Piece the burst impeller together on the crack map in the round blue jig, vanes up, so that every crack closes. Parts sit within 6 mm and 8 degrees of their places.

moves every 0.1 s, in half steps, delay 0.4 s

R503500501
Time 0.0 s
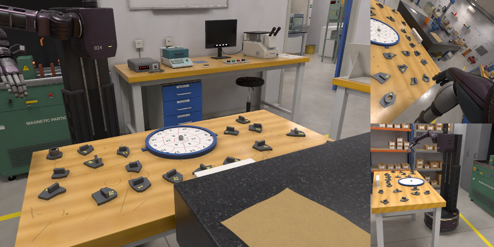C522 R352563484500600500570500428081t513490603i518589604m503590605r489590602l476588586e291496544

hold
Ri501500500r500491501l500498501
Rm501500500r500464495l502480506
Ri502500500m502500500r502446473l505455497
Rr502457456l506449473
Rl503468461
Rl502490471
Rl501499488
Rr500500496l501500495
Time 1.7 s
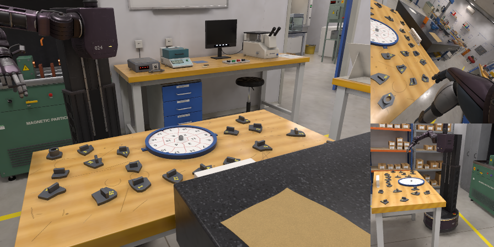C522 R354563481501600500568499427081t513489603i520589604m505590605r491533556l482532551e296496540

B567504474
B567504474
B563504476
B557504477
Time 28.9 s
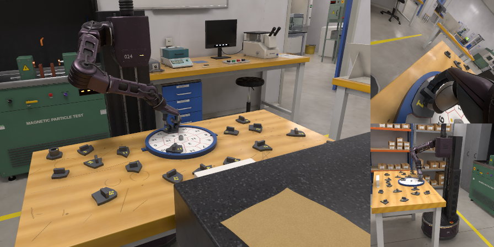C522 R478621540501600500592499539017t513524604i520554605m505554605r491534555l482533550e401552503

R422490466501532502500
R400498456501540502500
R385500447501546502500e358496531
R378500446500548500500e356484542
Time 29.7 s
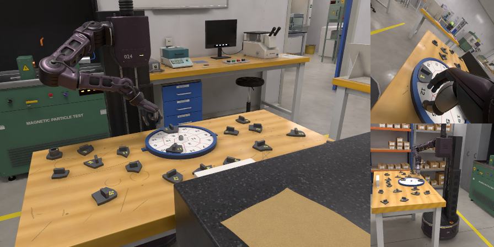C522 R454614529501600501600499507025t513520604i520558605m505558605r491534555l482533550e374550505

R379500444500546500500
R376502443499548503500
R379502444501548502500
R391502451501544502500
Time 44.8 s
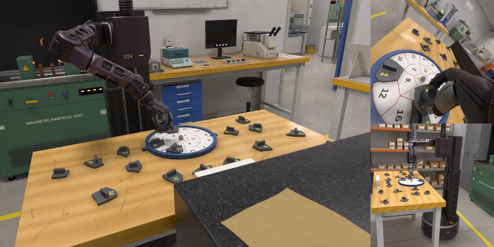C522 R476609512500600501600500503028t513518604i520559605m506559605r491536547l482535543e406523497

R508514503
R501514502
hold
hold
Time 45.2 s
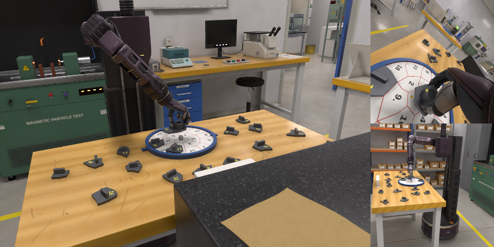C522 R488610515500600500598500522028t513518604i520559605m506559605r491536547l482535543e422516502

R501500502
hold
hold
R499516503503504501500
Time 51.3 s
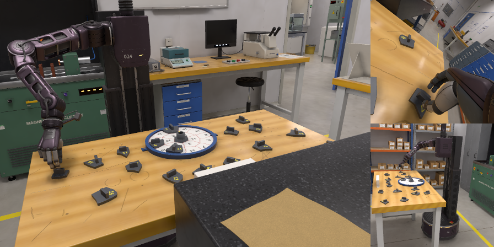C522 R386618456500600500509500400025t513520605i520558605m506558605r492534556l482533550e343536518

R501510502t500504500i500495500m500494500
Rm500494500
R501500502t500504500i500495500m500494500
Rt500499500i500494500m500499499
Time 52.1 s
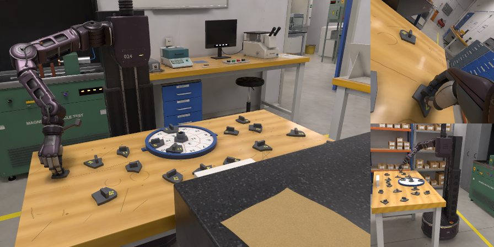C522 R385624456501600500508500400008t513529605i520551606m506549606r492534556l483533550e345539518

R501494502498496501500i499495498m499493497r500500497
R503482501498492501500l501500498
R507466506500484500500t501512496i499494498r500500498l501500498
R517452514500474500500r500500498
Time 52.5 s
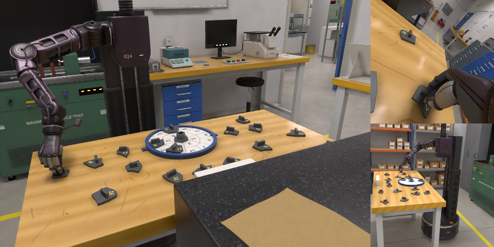C522 R385624456501600500508500400007t513529605i520549605m506548605r492534555l483533550e345539518

R538444529500460500500r500500498l500500498
R558444544500450500500
R580444558500442500500r500500498l500500498e489468505
R594446569500438500500e500470496
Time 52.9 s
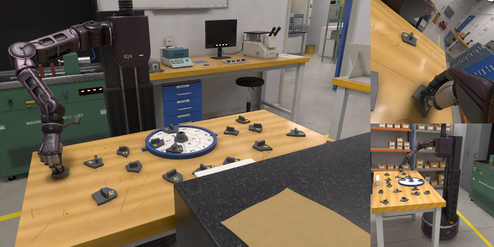C522 R385621457500600500513499401005t513530604i520549605m505548606r492534553l483533547e343537518

R603450575500434500500
R607460578502434499500t500512496r500501498l500501499
R608474580502434499500
R610486579502434499500
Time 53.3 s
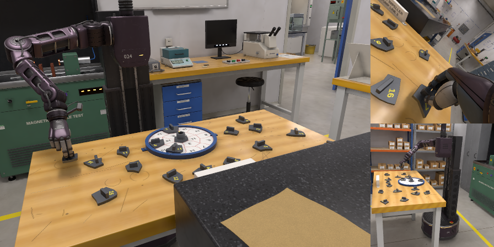C522 R395611464500600500543499410006t513530604i520549605m505548605r492533550l482533545e340531520

R610496579500434500500
R607500578500434500500e574484446
R604500577500438500500m500492496r499501499l500501499e585482445
R597498572500444500500e587482451
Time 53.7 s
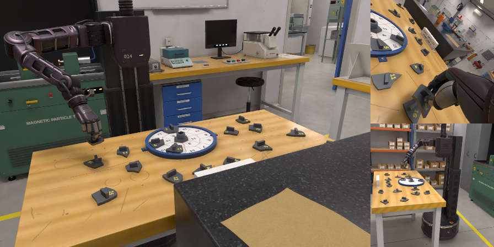C522 R418603480501600500581499441006t513530604i520549605m505548606r492534548l482534544e345527515

R584498562500452500500e579490461
R564498547500464500500e563496473
R541498532502478499500e537500485
hold
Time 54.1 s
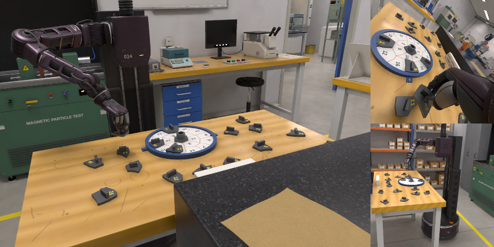C522 R438602495500600500598500480005t513530604i520549605m505548605r492535548l482535543e360524505

R505498506500498500500
hold
hold
B501500501
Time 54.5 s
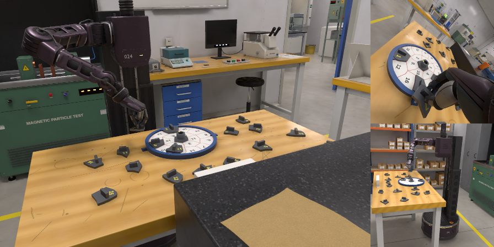C522 R449602503500600500600500502005t513530604i520549605m506548605r491535547l482535543e369524501

B504497508
B511493520
B520488535
B528485549
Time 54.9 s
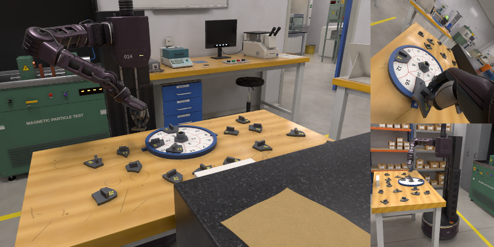C522 R449602503500600500600500502005t513530604i520549605m506548605r491535547l482535543e369524501

B535481561
B540479569
B543477573
B543477575
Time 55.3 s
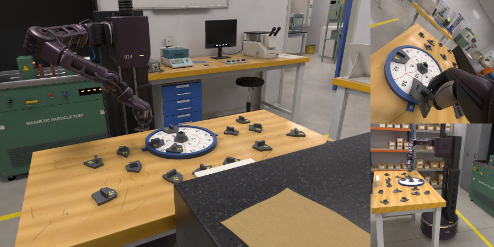C522 R455602499500600500600500509005t513530604i520549605m506548605r491535547l482535543e378524488

B542478573
B539479569
B535481561
B528485549
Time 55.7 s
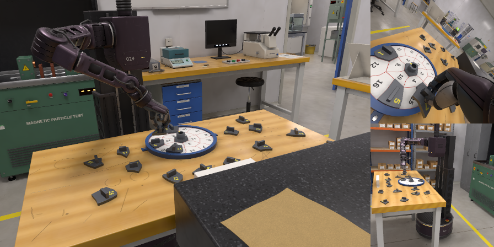C522 R476602488500600500596500529005t513530604i520549605m506548605r491535547l482535543e403524461

B521489536
B512493522
hold
hold
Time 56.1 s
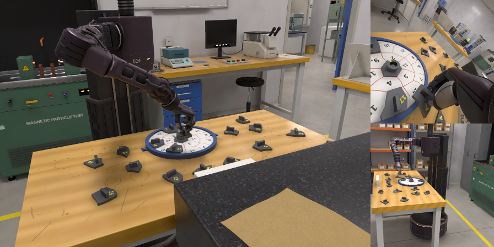C522 R497603481500600500588500547005t513530604i520549605m506548605r491535547l482535543e429524442

hold
hold
hold
hold
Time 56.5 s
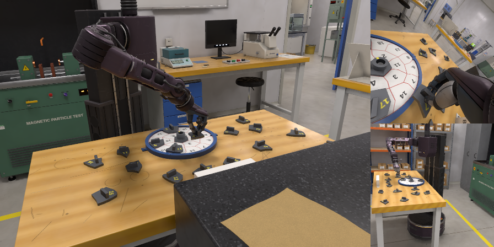C522 R503602480500600500585500552005t513530604i520549605m506548605r491535547l482535543e434524439

hold
hold
R508512523500490500500
R518526544500478500500
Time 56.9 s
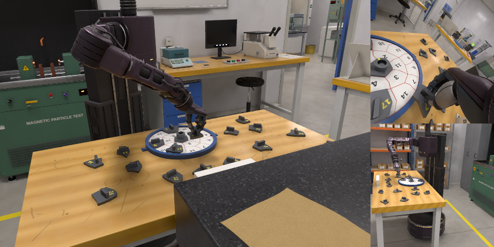C522 R503602481500600500586500552005t513530604i520549605m506548605r491535547l482535543e434524439

R529538568500462500500e574524521
R534538579500454500500e584528529
R528530571499458498500e570522527
R519518551499468498500
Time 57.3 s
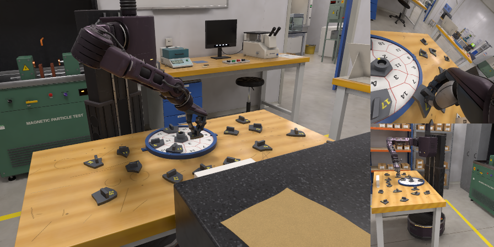C522 R503603482500600500585500553005t513530604i520549605m506548605r491535547l482535543e435524439

R509514529499482498500
R504514514500490500500
R502514504
R501510502
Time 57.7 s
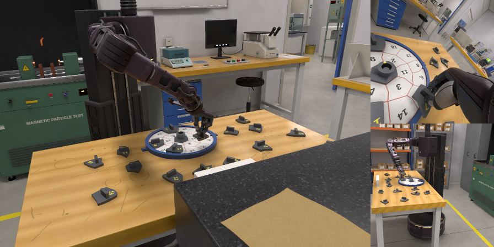C522 R509611496500600500566500576005t513530604i520549605m506548605r491535547l482535543e453530445

R501506502t501511496i499495498m499491495r500501500
hold
hold
R499498503
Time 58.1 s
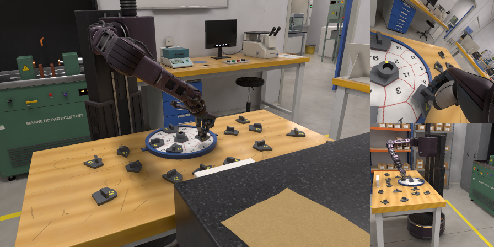C522 R510613498500600500560500580005t513530604i520549605m506548605r491535547l482535543e454532446

hold
R499506503499498498500
R500518504502492495500
R498526505502488495500
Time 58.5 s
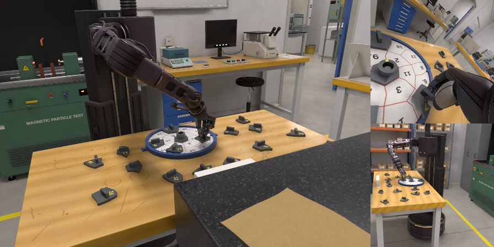C522 R510614498500600500560500580006t513529604i520548605m505547604r491536547l482535543e454532446

R500526504
R499520503
R501516502
R501510502
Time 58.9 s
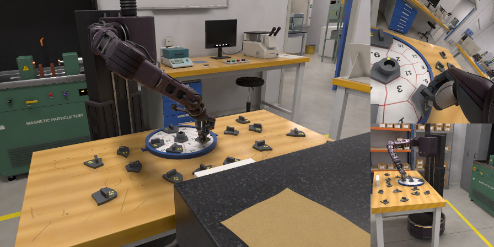C522 R510617499503600501557498582006t513529604i520548605m505547604r491536547l482535543e454536446

R502506499t499512496i499496499m499493497
R502504499t500506498i500498499m500496498
R502502499t501500500i500499500m501500500
Rt500498500i500502500m500502500
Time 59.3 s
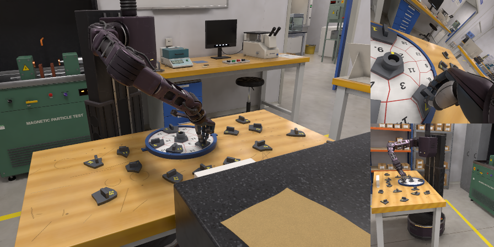C522 R510621498503600501556497583006t513529604i520548605m505547604r491536547l482535543e454539447

Rt500496500i500504500m500504500
Ri500504500
Rm500504500r500500501l500500501
Rm500503500l500499503
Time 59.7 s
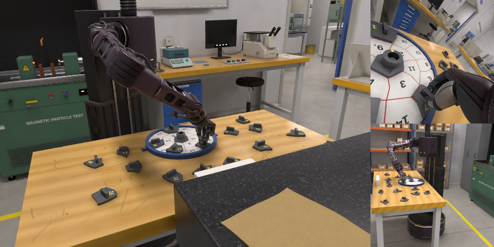C522 R511621498503600501556497583008t514528605i520549605m506548605r491536547l482535543e453540447

Rt499500500i500501500r500498505l500499502
Rm500502500r500499503l500498504
Rl500500503
Rr500500502
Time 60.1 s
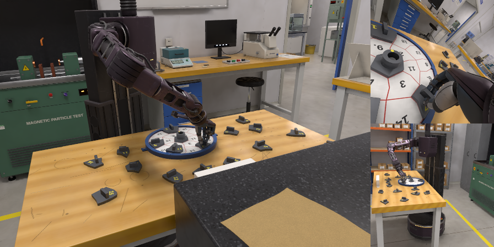C522 R511621498503600501556497583015t513525604i520553605m506552605r491536548l482535544e454540447

Rl501500501
Rl501500501
R499498503r500500502
R499484503l500500501
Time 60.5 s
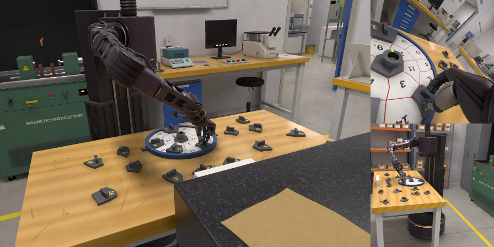C522 R511621498503600501556497583017t513525605i520554605m506554605r492534552l481534548e454540447

R500468500r500500502e499472494
R499456489500504500500
R497456475500508500500t500496500i500504500m500504500
R496472453500514500500
R496488434499520503500
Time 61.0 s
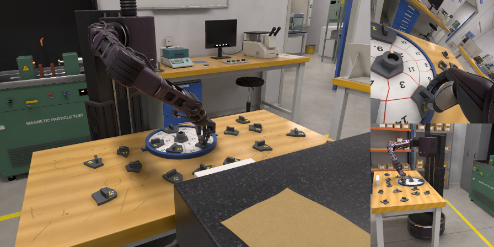C522 R511619498503600501556497583017t512525605i520554605m506554605r492534554l482534549e453539447

R494498410499526503500
R492500398499530503500
R491500390498530501500e444500484
R490500392499530503500
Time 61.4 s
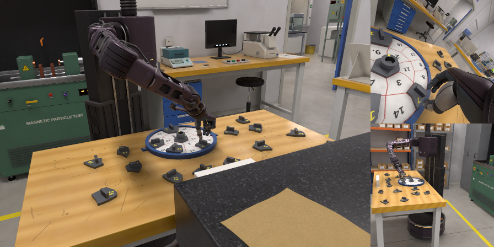C522 R510613491503600501561497579023t512522605i520557605m506558605r492534555l482534549e450533444

R493502404499528503500
R493508419499524503500
R495512441498518501500
R497514460500512500500
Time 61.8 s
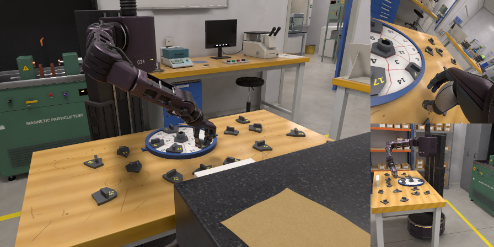C522 R508612468501600500577499564024t512521605i520558605m506558605r492534555l482534549e437534440

R500514480500508500500
R498516492
R500514500
R500512500
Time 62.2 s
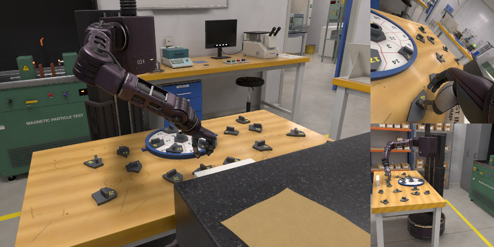C522 R507615455500600500585500553024t512521605i520558605m506558605r492534555l482534549e432536440

hold
hold
R500498504
hold
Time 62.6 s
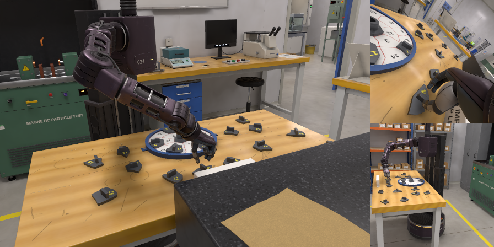C522 R507618454500600500586500552024t512521605i520558605m506558605r492534555l482534549e433539440

hold
R499510503t500504499i500499500l501499501
R499522503497500499500t501509498i499497499m499497499r500500499l501499499
R499530503t500505500i500496500m500496500r500500501l500499501
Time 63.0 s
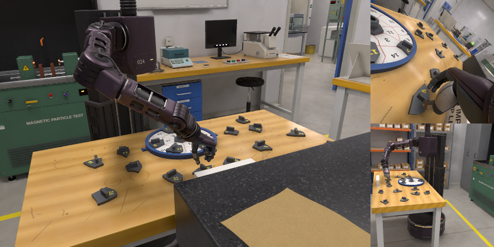C522 R507618454500600500586500552024t512521605i520558605m506558605r492534555l482534549e433539440

R499528503
R499520503t500501501i500497501m500497501r500500501l500500501
R499512503t500503500i500496500m500496500
Rt500504500i500495500m500496500
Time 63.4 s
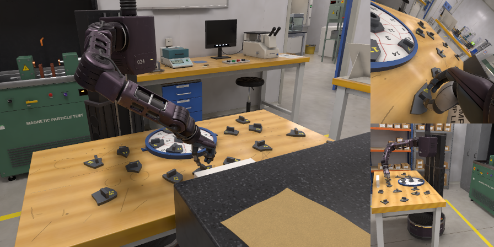C522 R507621454500600499586500552016t513527603i520555605m505556604r492534555l482533549e433541441

Rt500504500i500495500m500495500
Rt500504500i500495500m500496500
Rt500499500i500500499
Rt500505498i499498499m500499499r500500499
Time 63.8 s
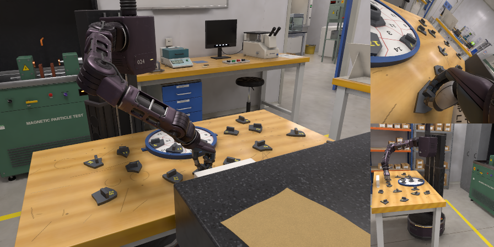C522 R507624454500600499586500552010t513529604i520551605m506552605r492534556l482533550e434543441

Rt501510496i499496498m499497498r500500498l500500498
Rt501514495i499494498m499496497r500500497l501500498
R501492502500496500500t501512496l501500498e502492499
R501480502500492500500m500495498r500500498l501501498
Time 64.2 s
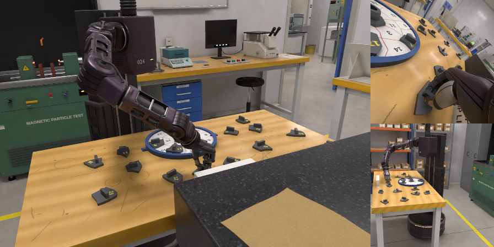C522 R507624454500600499586500552008t513528605i520549605m506549605r492534556l482533550e434543441

R499466507500482500500r500500498l501500498
R495454513500470500500r500500498l500500498
R489446523497456499500
R484442536497444499500t502510497r500500498l500500498
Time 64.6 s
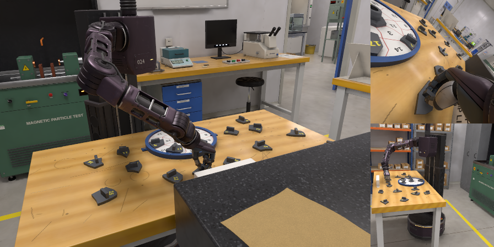C522 R507623454500600499584500554006t512531604i520549605m505550605r492534553l483533548e434542441

R479450549497434499500e507480497
R472466559497428499500e511488499
R470482563497426497500t501511496r500501498l500501499e516492501
R469492565497426497500
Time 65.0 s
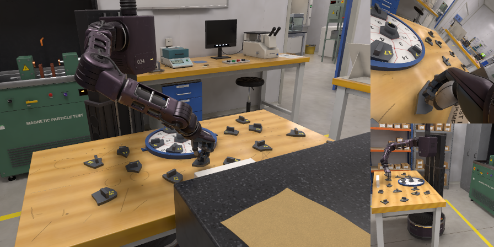C522 R505614458501600498567500574006t512531604i520549605m505550605r492534551l482533546e433539440

R469496565497426497500
R469498565498426496500
R468500563498426496500r500501499l500501499e533502509
R468500563498426496500e538500511
